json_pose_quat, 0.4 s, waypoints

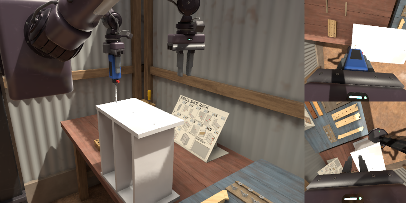R 445 -269 572, 0 1 -100, -97 25 0, 20. L 373 110 530, 2 1 -100, 5 -100 -1, 42. Base. Camera -59 -820 711, 54 79 -31, 83 -56 1
{"right": {"position": [0.445, -0.269, 0.572], "rotation": [0.003, -0.611, 0.791, 0.002], "gripper": 0.020}, "left": {"position": [0.373, 0.110, 0.530], "rotation": [0.003, -1.000, -0.025, -0.010], "gripper": 0.042}, "base": [0.000, 0.000, 0.000]}

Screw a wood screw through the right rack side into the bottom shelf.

{"right": {"position": [0.447, -0.269, 0.571]}, "left": {"position": [0.372, 0.111, 0.517], "rotation": [0.002, -1.000, -0.018, -0.008], "gripper": 0.032}}
